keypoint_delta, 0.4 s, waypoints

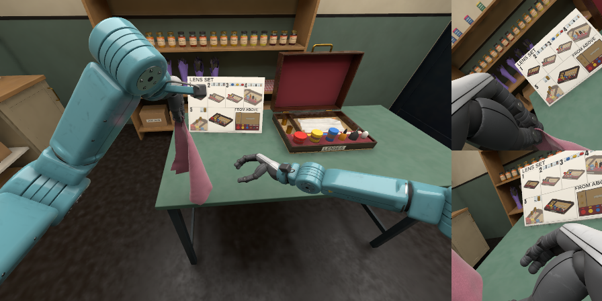R 49 458 396, -88 47 -8, -9 -1 100, 50, tips 15 15 124, 21 79 125, 4 80 125. L -121 232 390, -2 98 20, 9 20 -98, 0, tips 15 -41 125, 23 -48 125, 5 -47 126. Base. Head -5 42. Camera 595, 0 67 74, 100 0 0

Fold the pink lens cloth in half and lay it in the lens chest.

R501500500500500495499500504t500500500i500500500m500500500 L499500499502500502502500502t502480492i496512495m500506497 B500500500 E501500
